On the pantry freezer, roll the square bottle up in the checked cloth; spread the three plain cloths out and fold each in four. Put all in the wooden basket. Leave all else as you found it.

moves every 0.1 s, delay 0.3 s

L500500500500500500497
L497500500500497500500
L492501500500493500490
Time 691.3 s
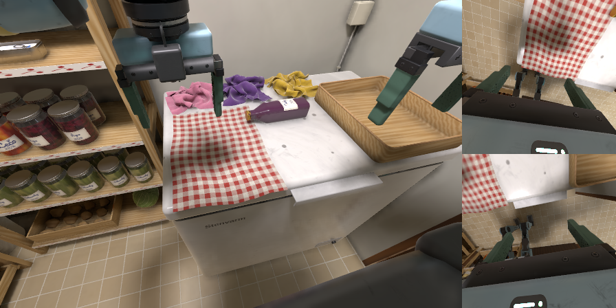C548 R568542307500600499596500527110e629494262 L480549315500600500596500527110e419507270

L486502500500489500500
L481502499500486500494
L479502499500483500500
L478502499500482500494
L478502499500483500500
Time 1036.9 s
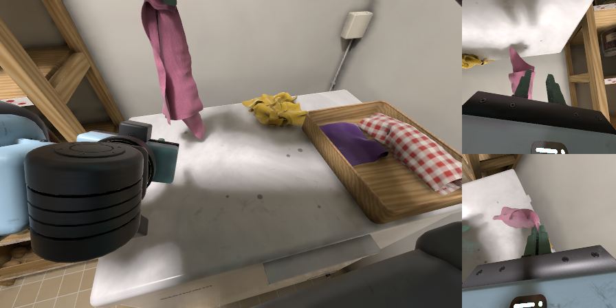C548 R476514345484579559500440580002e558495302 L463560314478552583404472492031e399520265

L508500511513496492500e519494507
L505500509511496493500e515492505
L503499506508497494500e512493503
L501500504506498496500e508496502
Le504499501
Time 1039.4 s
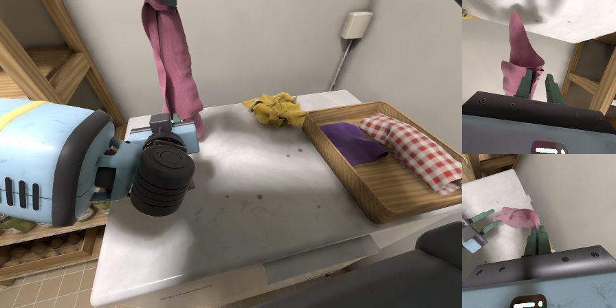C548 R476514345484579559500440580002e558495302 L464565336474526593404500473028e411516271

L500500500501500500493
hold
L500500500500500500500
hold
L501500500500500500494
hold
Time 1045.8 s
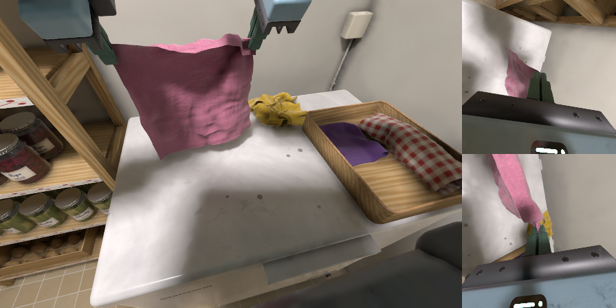C548 R511530345485584552477446581002e593505303 L452529329485584553478445581002e400498255

R502521499497500500500 L500508497499500500500
R503520492497500500500e506505500 L502515490498500500500
R503518488498500499500 L503519486498500499500
R503516487498500499500 L504520485498500499500
R503516487497500499500 L504519485498500500500
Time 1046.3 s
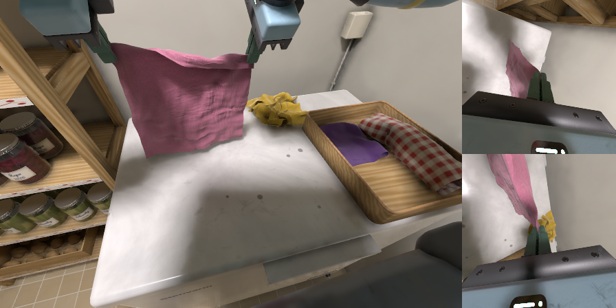C548 R510537348487586549477449583002e592509305 L451529331486585551477447582002e400500255

R504516487497500499500 L504519484498500500500
R504516485497500499500 L505519483497500499500
R504516484496500499500 L505519483496500499500e496502498
R504516484496500499500 L504518483497500499500
R505516484496500499500 L505517482497500499500
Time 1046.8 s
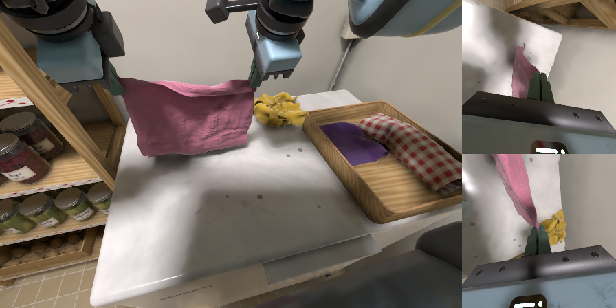C548 R512547341488588545476453585002e595511305 L453540323487587548477450583002e396503255

R505515483496500499500 L505517481497500499500
R504515483496500499500 L505517482497500499500
R504515483496500499500 L505518482496500499500
R504515484496500499500e504502499 L505518482496500499500
R504515484495500499500 L505517482497500499500
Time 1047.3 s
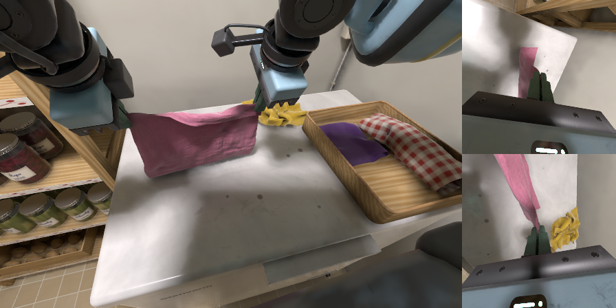C548 R515556333490591539476459588002e598514305 L455550314488589543476455586002e394505254

R504515483495500498500 L505517482497500499500
R504515483495500498500 L505517482496500499500
R505515484495500499500 L505517482496500499500
R505515484495500499500 L505517481497500500500
R505515483495500499500 L505517481497500500500e500502502
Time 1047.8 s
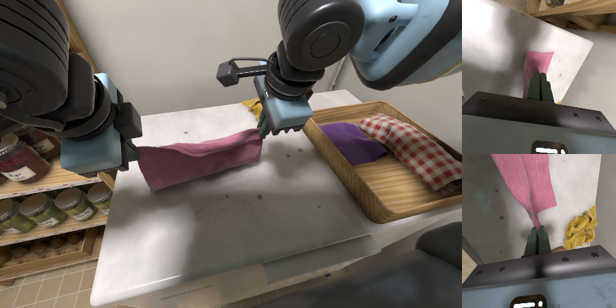C548 R518565323492595531475468591002e600517305 L458560303490592538475461589002e392508254

R504514483494500499500 L505517482496501499500e500503502
R504514482494499498500 L505517482496500498500e500505502
R504514482494500498500 L505517481496500499500
R505514481495500499500 L505516481496500499500
R505513482494500499500 L505517481496500499500
